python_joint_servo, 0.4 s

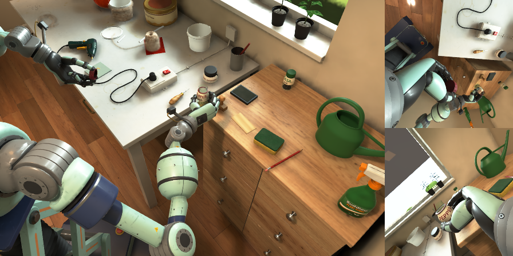R joints -19 45 11 117 -25 -42 148, 528 -504 967, 96 16 -23, 18 -98 10, 38, tips 16 19 124, 21 72 125, 4 71 125, -13 69 121. L joints 95 24 -91 106 101 -46 168, 470 -144 1097, -1 -99 -15, -2 -15 99, 29, tips 15 -24 124, 24 -69 125, 6 -69 125, -10 -43 55. Torso joints 416. Camera -203 -570 1708, 61 9 -78, 12 -99 -3
right.servo_j([-0.323, 0.780, 0.191, 2.038, -0.436, -0.726, 2.591])
right.gripper.move(0.038)
right.move_thumb(0.016, 0.019, 0.124)
right.move_index(0.021, 0.072, 0.125)
right.move_middle(0.004, 0.071, 0.125)
right.move_ring(-0.013, 0.069, 0.121)
left.servo_j([1.662, 0.420, -1.589, 1.856, 1.770, -0.800, 2.937])
left.gripper.move(0.029)
left.move_thumb(0.015, -0.024, 0.124)
left.move_index(0.024, -0.069, 0.125)
left.move_middle(0.006, -0.069, 0.125)
left.move_ring(-0.010, -0.043, 0.055)
torso.move(0.416)

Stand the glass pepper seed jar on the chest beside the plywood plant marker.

right.servo_j([-0.092, 0.713, 0.162, 1.817, -0.546, -0.877, 2.594])
right.gripper.move(0.023)
right.move_thumb(0.016, 0.040, 0.119)
right.move_index(0.021, 0.060, 0.123)
right.move_middle(0.004, 0.064, 0.123)
right.move_ring(-0.013, 0.067, 0.121)
left.servo_j([1.627, 0.431, -1.578, 1.858, 1.759, -0.740, 2.928])
left.gripper.move(0.014)
left.move_thumb(0.017, -0.043, 0.119)
left.move_index(0.022, -0.059, 0.123)
left.move_middle(0.006, -0.059, 0.122)
left.move_ring(-0.010, -0.043, 0.056)
